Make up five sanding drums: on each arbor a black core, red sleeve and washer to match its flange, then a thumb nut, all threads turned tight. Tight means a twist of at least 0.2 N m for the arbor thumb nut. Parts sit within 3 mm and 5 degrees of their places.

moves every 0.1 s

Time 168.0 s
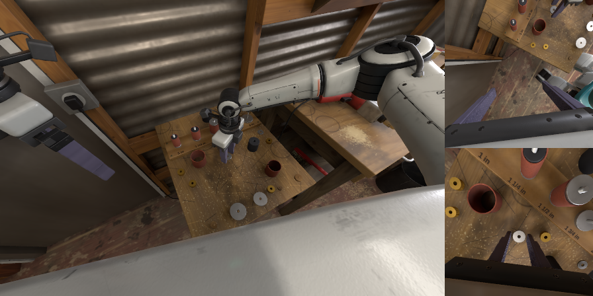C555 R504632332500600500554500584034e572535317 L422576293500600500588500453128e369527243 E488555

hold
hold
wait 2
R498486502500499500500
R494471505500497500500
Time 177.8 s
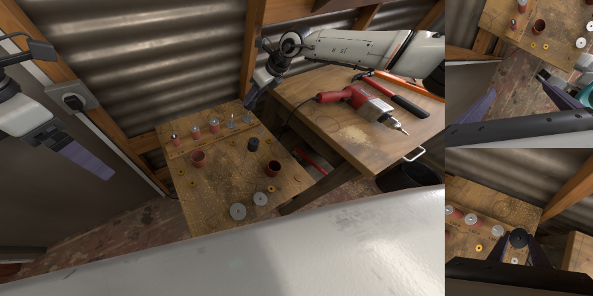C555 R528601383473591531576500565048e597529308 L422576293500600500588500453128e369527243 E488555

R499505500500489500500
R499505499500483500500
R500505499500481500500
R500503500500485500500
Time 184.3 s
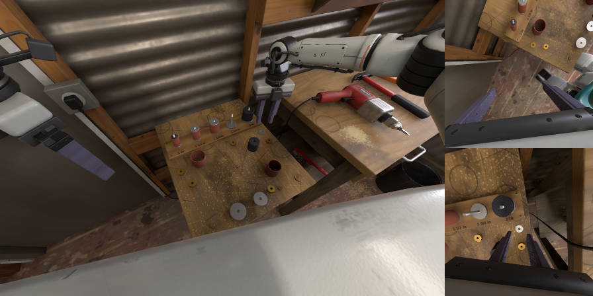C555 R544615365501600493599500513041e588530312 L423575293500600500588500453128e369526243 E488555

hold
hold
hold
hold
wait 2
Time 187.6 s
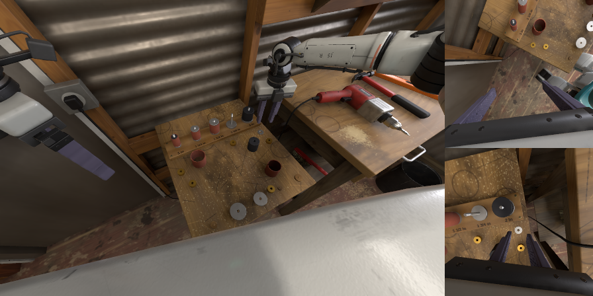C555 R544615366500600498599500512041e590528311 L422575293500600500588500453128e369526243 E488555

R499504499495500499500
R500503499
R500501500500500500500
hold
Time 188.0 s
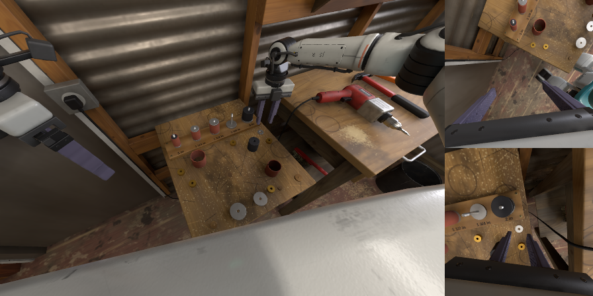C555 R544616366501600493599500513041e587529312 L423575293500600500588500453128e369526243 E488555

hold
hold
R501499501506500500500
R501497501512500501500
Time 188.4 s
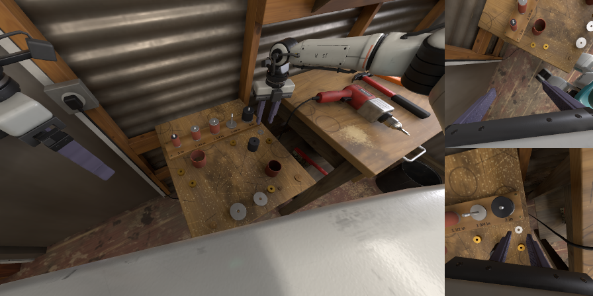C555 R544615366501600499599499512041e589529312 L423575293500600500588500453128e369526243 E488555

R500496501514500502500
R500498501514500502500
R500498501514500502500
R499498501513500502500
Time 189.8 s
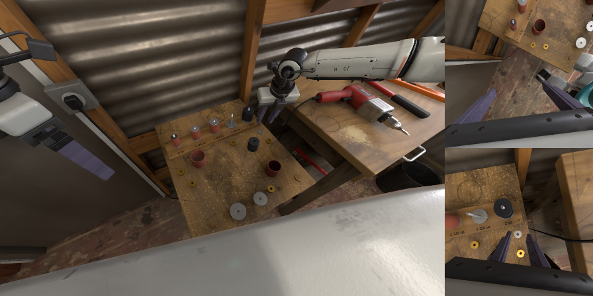C555 R544615366498598519599500512041e599527306 L422575293500600500588500453128e369526243 E488555

R500499499486500498500
R500499499486500499500
R500500498487500499500
R499502499491500499500
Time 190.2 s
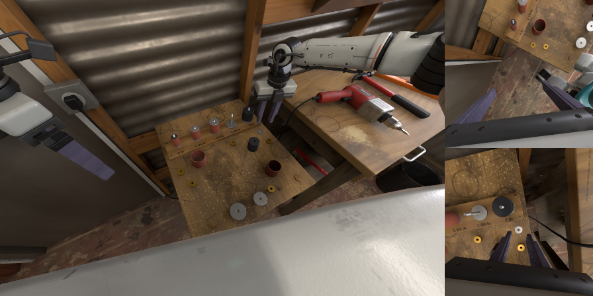C555 R544614366500600498599500512041e591528311 L422575293500600500588500453128e369526243 E488555

R499504499495500499500
R500503500
hold
R501501500500500500500
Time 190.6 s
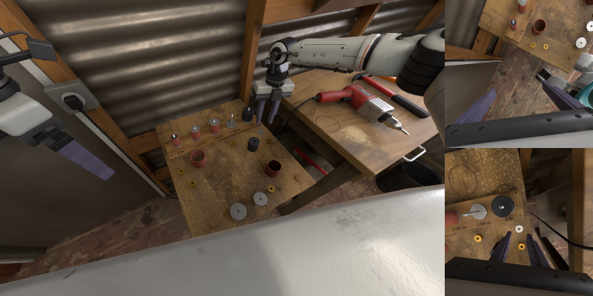C555 R544616365501600493599500512041e588530312 L422575293500600500588500453128e369526243 E488555

hold
hold
hold
R500510500
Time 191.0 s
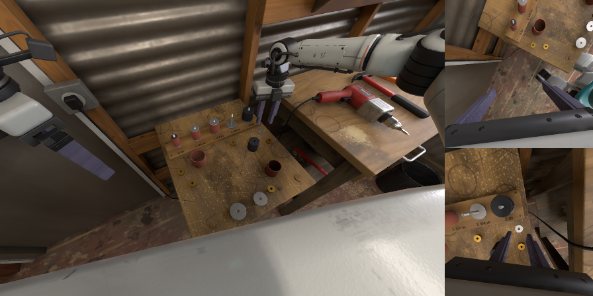C555 R544616365501600493599500512041e588530312 L422575293500600500588500453128e369527243 E488555

R500521500
R500526500
R500525501
R500522500
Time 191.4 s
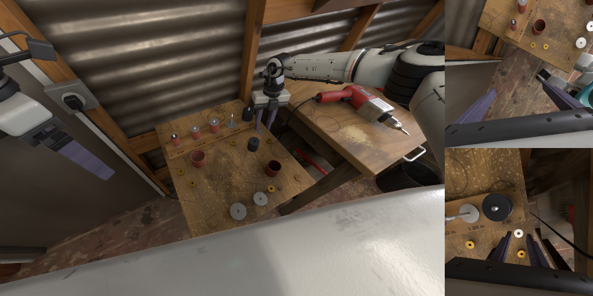C555 R544627365501600493599500512041e586535313 L422575293500600500588500453128e369526243 E488555

R500519500e495506502
R500512500
R500506500
hold
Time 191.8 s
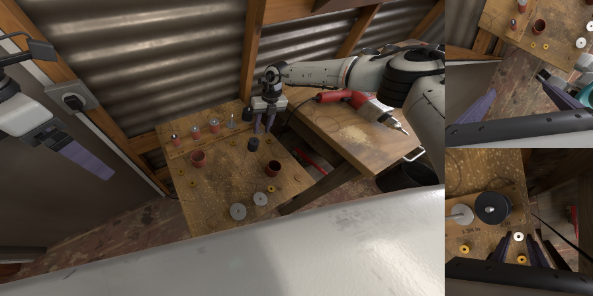C555 R544632365501600493599500512041e585537314 L422576293500600500588500453128e369527243 E488555

hold
R500500500500500500475
hold
hold
hold
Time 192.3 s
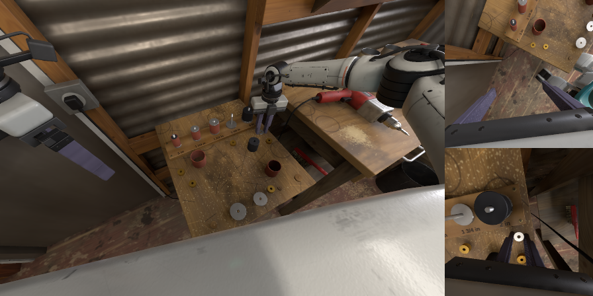C555 R544632365501600493599500512027e585537314 L422576293500600500588500453128e369527243 E488555

hold
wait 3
R499485500500503500500
R496470499500506500500
R489460497500509500500
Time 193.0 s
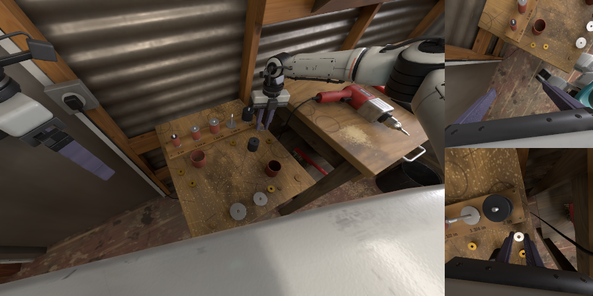C555 R543623365500600494600500506027e586534313 L422576293500600500588500453128e369527243 E488555

R480459495500513500500
R469465493499516499500
R460473490499517499500
R456483489500517500500
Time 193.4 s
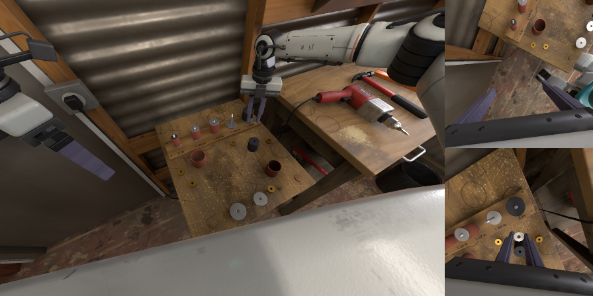C555 R528609362499600494598499482027e582526314 L423576293500600500588500453128e369527243 E488555

R456490489500517501500
R456495489500518500500
R456497490500518500500
R457498490500518501500e472496504
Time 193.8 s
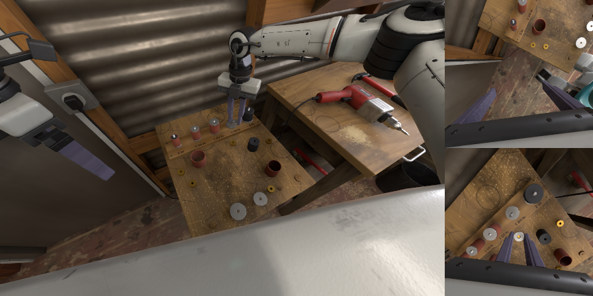C555 R509607357497600494590500457027e571524316 L423576293500600500588500453128e369527243 E488555

R458499490500518501500e471497503
R458499490500518500500e468498502
R457499490500518500500
R456499490501518500500
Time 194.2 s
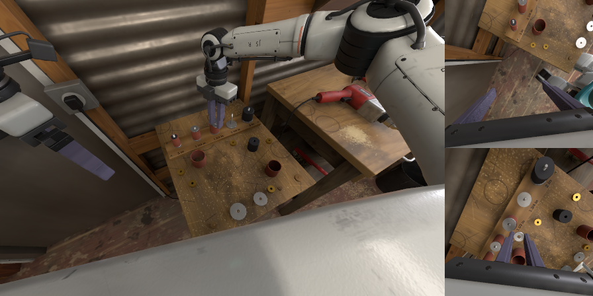C555 R491607353496600495575500434027e557523317 L423575293500600500588500453128e369527243 E488555

R455499489500518501500
R454499489500518501500
R452499489500517500500
R450499488501516500500
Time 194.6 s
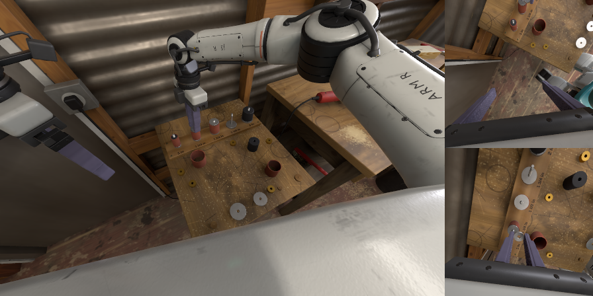C555 R470606348495600496555499417027e540524315 L422575293500600500588500453128e369526243 E488555

R450498488501515500500
R458499490501512501500
R468500493500509501500
R481503496500505501500
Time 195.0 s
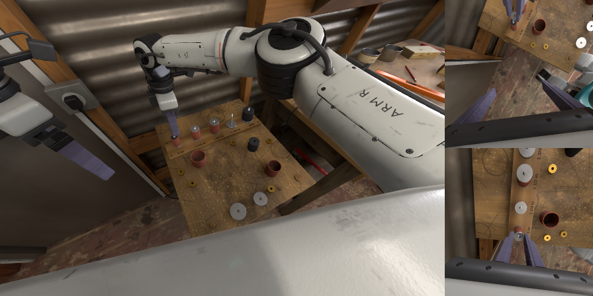C555 R453606344494600497540500409027e523528309 L422575293500600500588500453128e369527243 E488555

R491505498
R497504500
R499502500500500500500
R500500500
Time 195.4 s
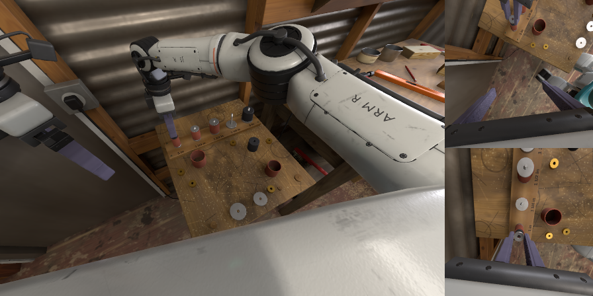C555 R452607343493600497540500408027e520529307 L422575293500600500588500453128e369527243 E488555

hold
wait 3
R500501500
R500503500
R500505500500505500500
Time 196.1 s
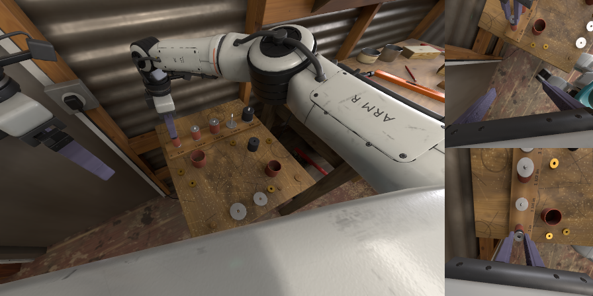C555 R452608343493600497540500408027e520530307 L422575293500600500588500453128e369527243 E488555

R500506500500512500500
R500506500500517500500
R500505500500519500500
R500506501500515500500
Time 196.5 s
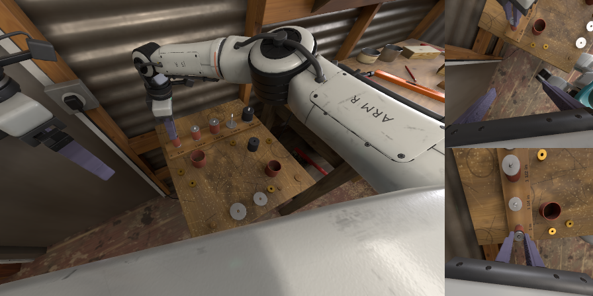C555 R452610343493600499518500402027e521530308 L422575293500600500588500453128e369527243 E488555

R500505500
R500505500
hold
hold
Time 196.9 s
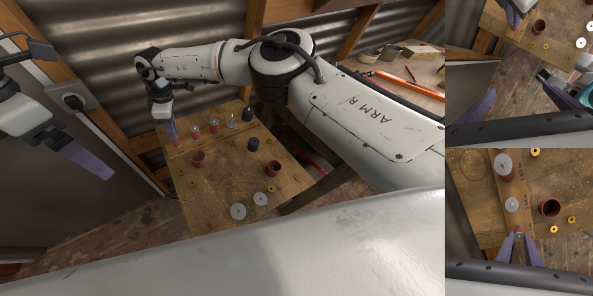C555 R452612343493600499512500401027e521531308 L422575293500600500588500453128e369527243 E488555

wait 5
R500500500500500499511
hold
hold
hold
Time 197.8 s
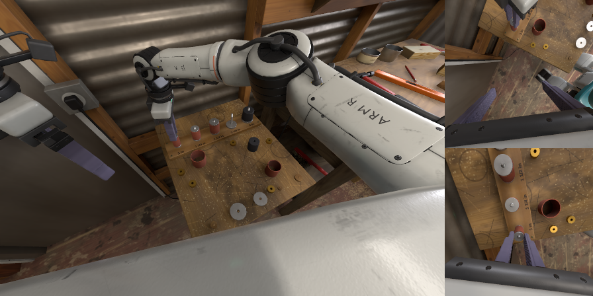C555 R452612343494600499512500401028e521531307 L422575293500600500588500453128e369527243 E488555

hold
hold
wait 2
R504490497500498500500
R510481492500494499531
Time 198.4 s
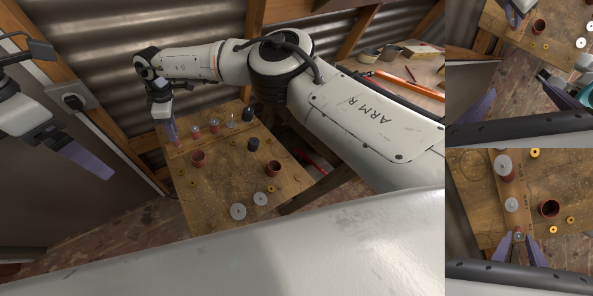C555 R453611343494600499514500401038e522529308 L423576293500600500588500453128e369527243 E488555

R519485486501491498500
R527498480500489498500
R534509475500486498500
R537515472500484497500
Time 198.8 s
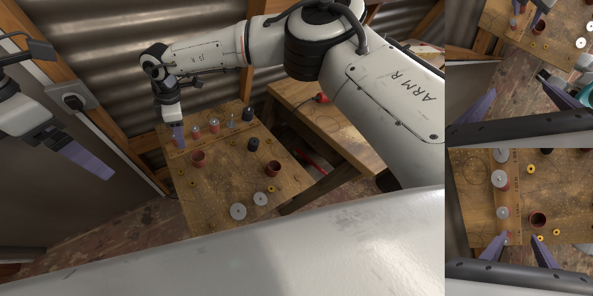C555 R464609335496600500530501405069e535521313 L422576293500600500588500453128e369527243 E488555

R533516475500486497500
R526514480500490497500
R516511488500495498500e509496501
R508509494499498499500
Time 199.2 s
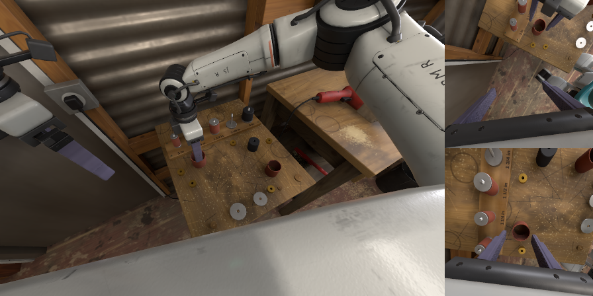C555 R475615326500600501544501410069e544519315 L422575293500600500588500453128e369527243 E488555

R503505497
hold
R500500500500500500500
hold
R500500500
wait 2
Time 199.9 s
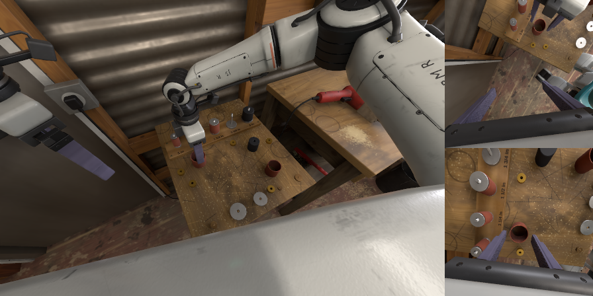C555 R476616326500600500545500411069e544519315 L422575293500600500588500453128e369527243 E488555

R500516500
R501529500
R501525500
R500512500
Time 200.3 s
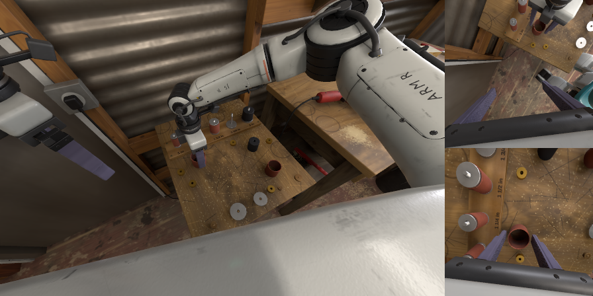C555 R476624325500600500545500411069e542524315 L423575293500600500588500453128e369526243 E488555

R500504500
R500501500
hold
R500500500500500500484
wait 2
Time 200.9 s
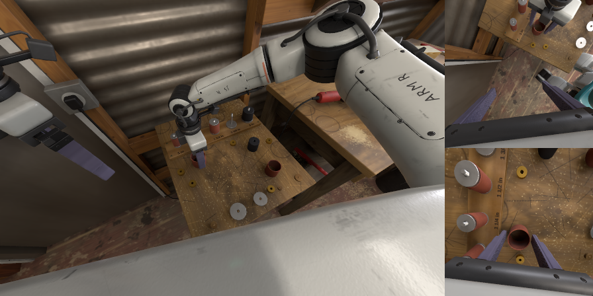C555 R476626326500600500545500411058e542525315 L422575293500600500588500453128e369527243 E488555

hold
R500500500500500500496
hold
hold
R502485502
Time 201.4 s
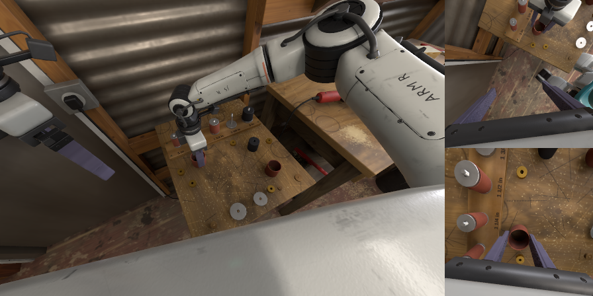C555 R476626326500600500545500411054e542525315 L422575293500600500588500453128e369527243 E488555

R504471505500501500500
R511466513500503500500
R520469520500503500500
R528473530500504500500
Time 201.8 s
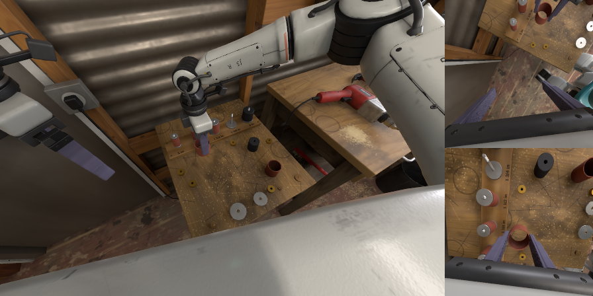C555 R482611332500600500542501409054e549518315 L422575293500600500588500453128e369527243 E488555

R533479535500505500500
R535485537500506500500
R535488538500506499500
R536489538500506499500
